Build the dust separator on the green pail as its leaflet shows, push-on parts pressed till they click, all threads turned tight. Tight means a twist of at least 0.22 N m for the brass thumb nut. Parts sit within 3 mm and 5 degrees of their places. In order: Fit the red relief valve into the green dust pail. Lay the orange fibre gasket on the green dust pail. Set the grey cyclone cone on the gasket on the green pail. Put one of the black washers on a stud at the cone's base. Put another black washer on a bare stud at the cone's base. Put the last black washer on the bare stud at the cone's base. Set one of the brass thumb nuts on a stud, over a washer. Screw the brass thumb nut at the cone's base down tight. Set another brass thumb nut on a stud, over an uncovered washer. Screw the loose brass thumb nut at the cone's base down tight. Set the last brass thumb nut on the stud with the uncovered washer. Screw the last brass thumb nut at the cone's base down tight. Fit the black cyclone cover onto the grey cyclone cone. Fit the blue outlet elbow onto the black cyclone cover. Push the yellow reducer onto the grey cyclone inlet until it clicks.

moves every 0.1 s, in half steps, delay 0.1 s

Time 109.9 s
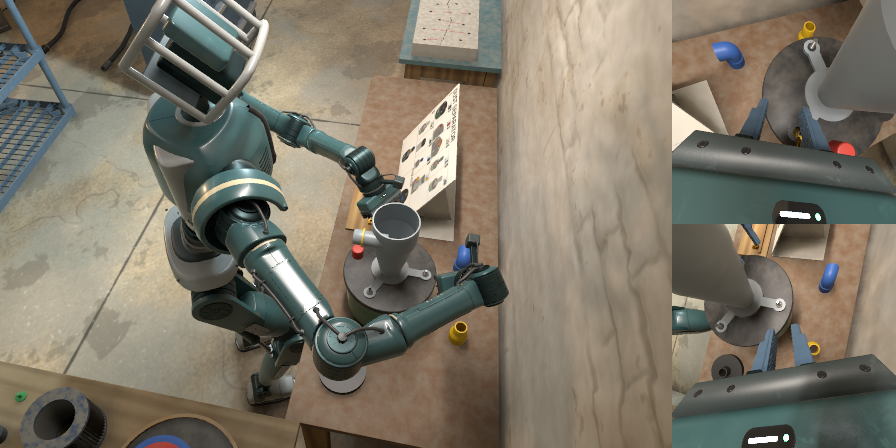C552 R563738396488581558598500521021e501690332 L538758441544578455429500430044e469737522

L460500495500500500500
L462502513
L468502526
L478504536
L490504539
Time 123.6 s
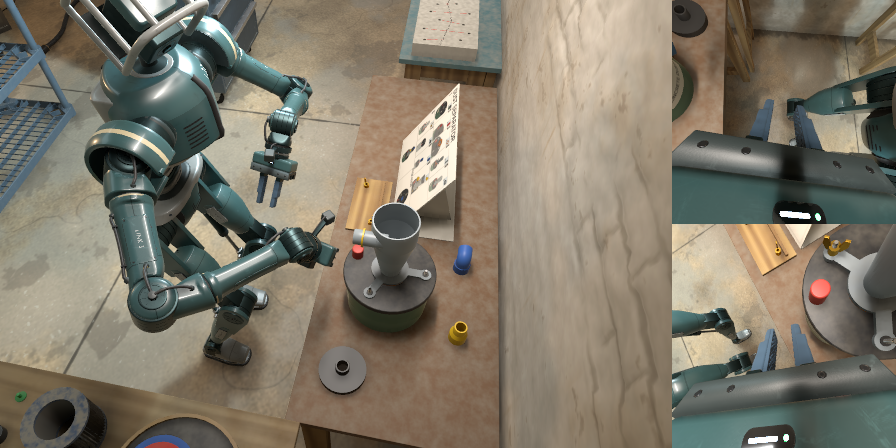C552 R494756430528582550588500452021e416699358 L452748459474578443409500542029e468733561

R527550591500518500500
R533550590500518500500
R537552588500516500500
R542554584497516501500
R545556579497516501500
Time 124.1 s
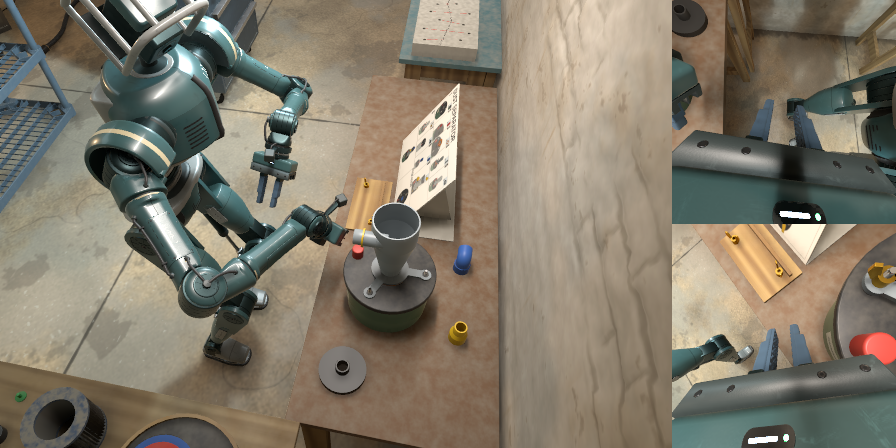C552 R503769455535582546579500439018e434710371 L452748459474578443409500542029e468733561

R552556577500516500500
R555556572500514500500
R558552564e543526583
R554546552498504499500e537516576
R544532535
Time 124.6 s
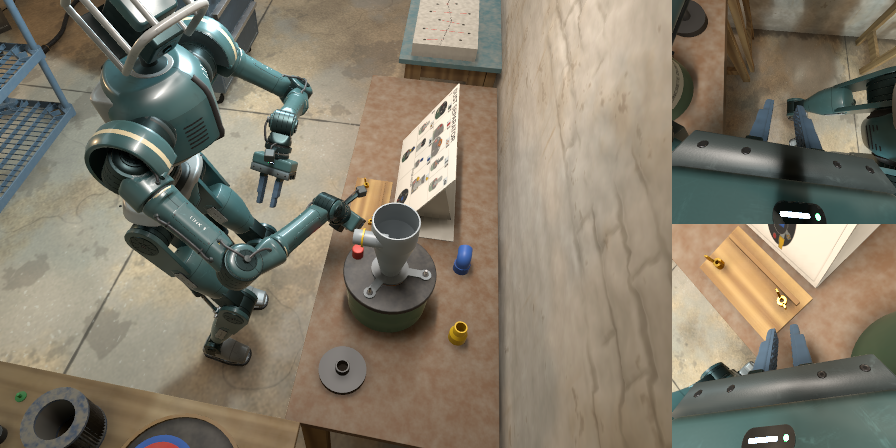C552 R517784475539582541573500431018e447721394 L452748459474578443409500542029e468733561

R527522521500502500500
R514510507
hold
R501500498
hold
hold
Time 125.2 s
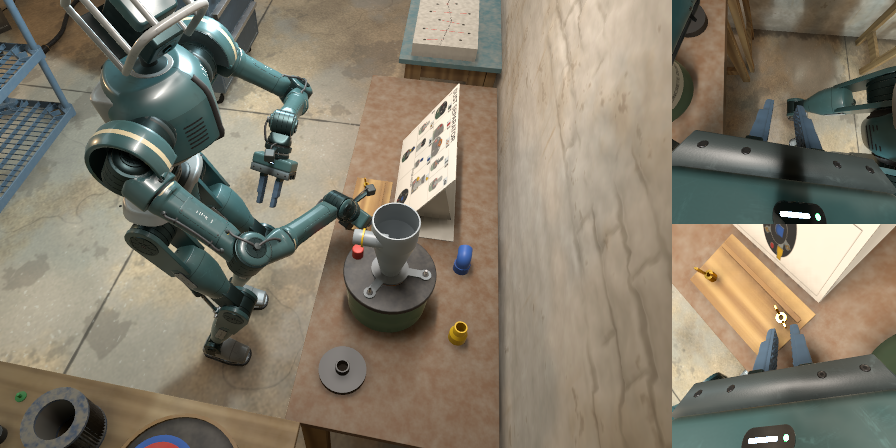C552 R522788479539582541572500430018e451723403 L452748459474578443409500542029e468733561

R503500502
R507502505
R510508510500502500500
R513514513
R511520512
R509520508
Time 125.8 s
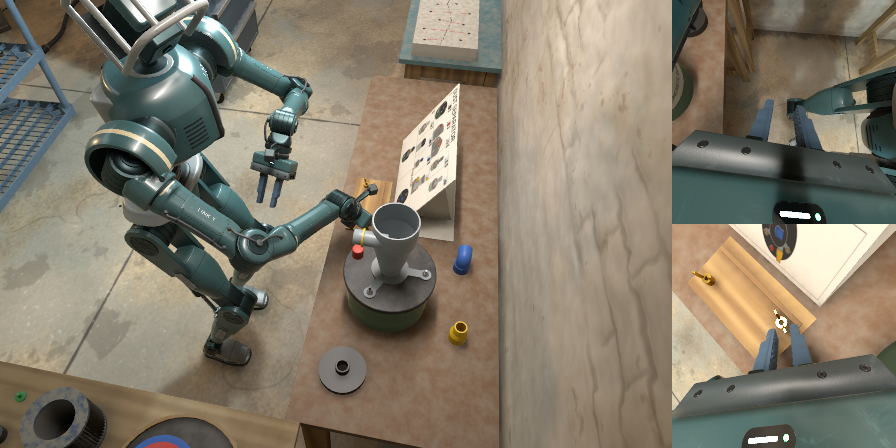C552 R524790481540582540571500430018e452724406 L452748459474578443409500542029e468733561

R505516503
R502510504
hold
R500502500
R501500498500500500482
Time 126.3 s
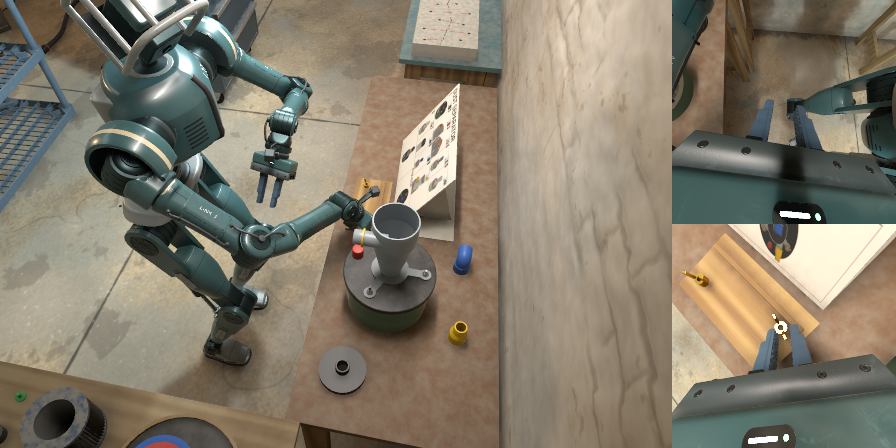C552 R525793482540582540571500430018e453725410 L452748459474578443409500542029e468733561

hold
R500500500
hold
hold
hold
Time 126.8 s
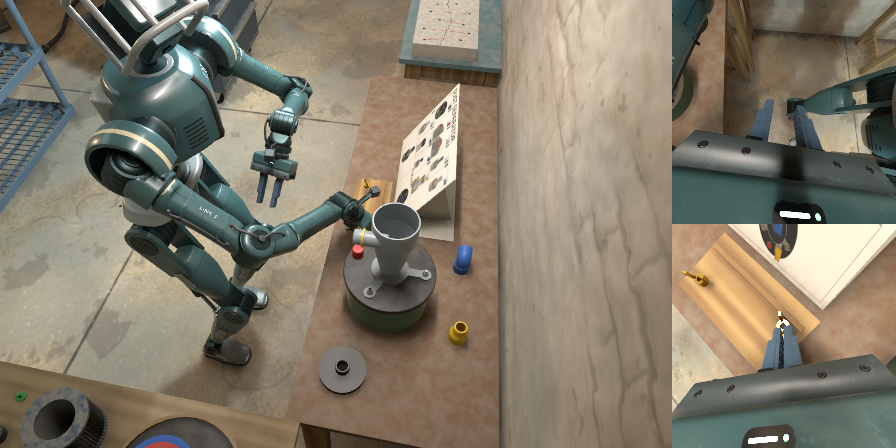C552 R526793482540582540571500430003e453725410 L452748459474578443409500542029e468733561

R498492499
R497482498
R488466492
R477452487
R462442474
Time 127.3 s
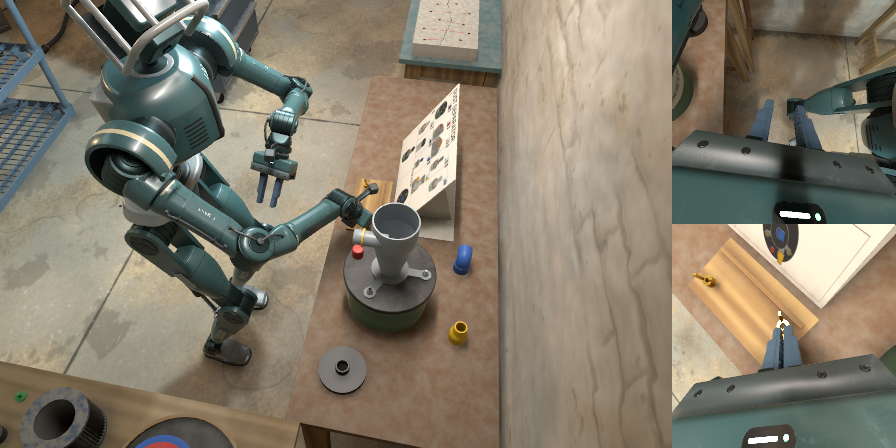C552 R523788481540582540571500430003e452724407 L452748459474578443409500542029e468733561

R448438462
R443440452
R445440446500498500500
R448444438
R451448430499496502500
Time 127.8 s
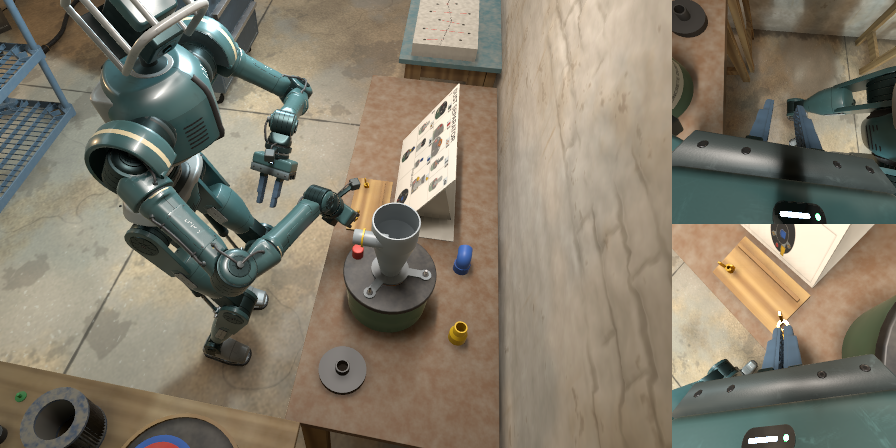C552 R510772469540582540571500430003e446718388 L452748459474578443409500542029e468733561

R455452424e453456427
R460454420502496501500
R465460416502494501500
R473464412
R481468407500496500500
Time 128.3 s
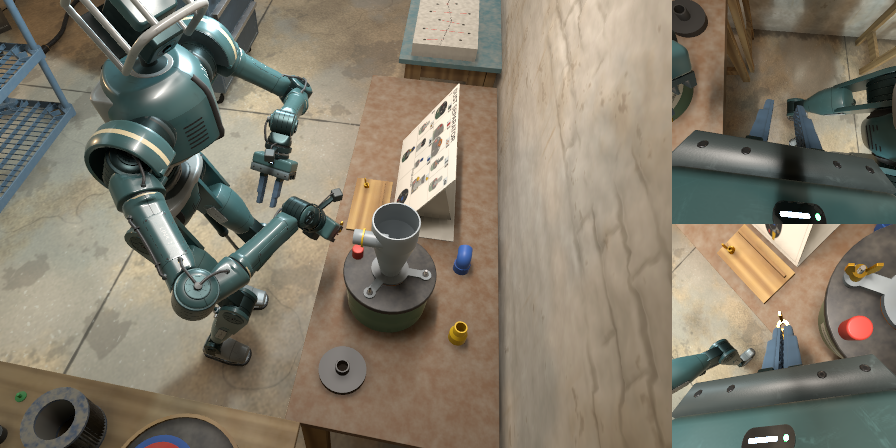C552 R498759447538582542574500433003e431707368 L452748459474578443409500542029e468733561

R488472404500494500500
R493478403
R502482402499496502500
R513486403499496502500
R522490404500496500500
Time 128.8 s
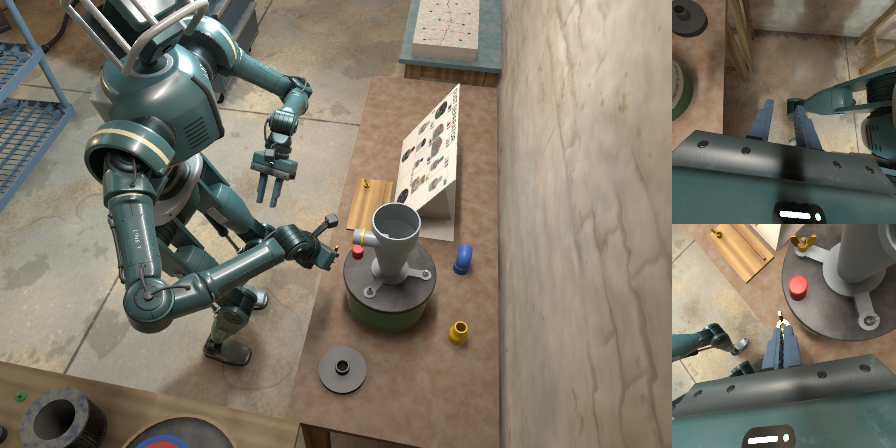C552 R496753421536583543577500436003e415698358 L452748459474578443409500542029e468733561

R531494408
R539500411500498500500
R549504422500498500500
R551506436
R542506456
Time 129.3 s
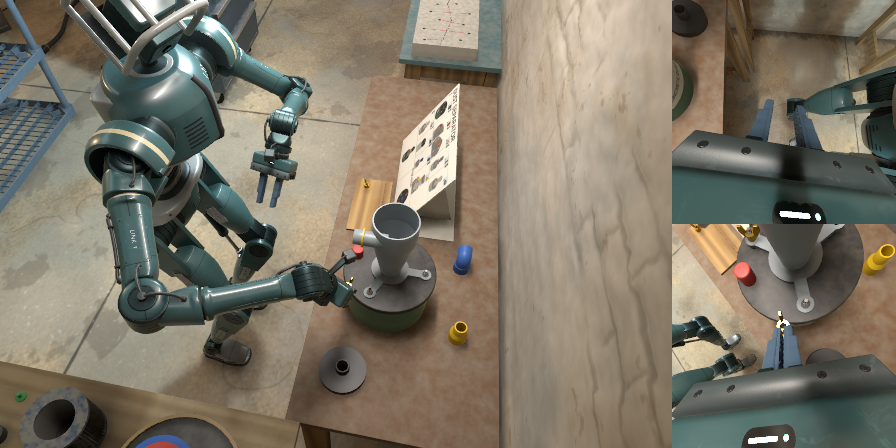C552 R507752398535582545578501437003e413697357 L452748459474578443409500542029e468733561

R528504473
R513502487
hold
R500500500
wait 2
R503500502
R507500507
